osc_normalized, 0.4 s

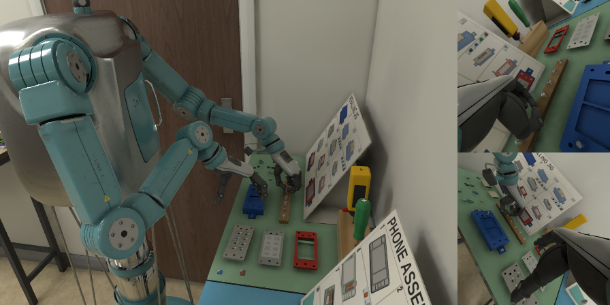R 357 -81 118, 0 0 -100, 100 9 0, 96, tips 15 -12 123, 21 106 124, 4 106 125. L 519 79 19, 0 0 -100, -71 70 0, 0, tips 18 -35 105, 19 -53 107, 7 -44 73. Base. Camera 328 -820 624, 1 89 -45, 100 -4 -6

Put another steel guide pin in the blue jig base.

[0.000, 0.000, 0.000, 0.000, 0.000, 0.000, -1.00, 0.000, 0.000, 0.000, 0.000, 0.000, 0.000, 0.000, 0.000, 0.000, 0.002, -0.001, 0.073, 0.000, 0.000, 0.000, 1.00, -0.003, -0.017, -0.005, 0.002, 0.015, -0.001, 0.000, -0.001, -0.014, 0.000, 0.000, 0.000]
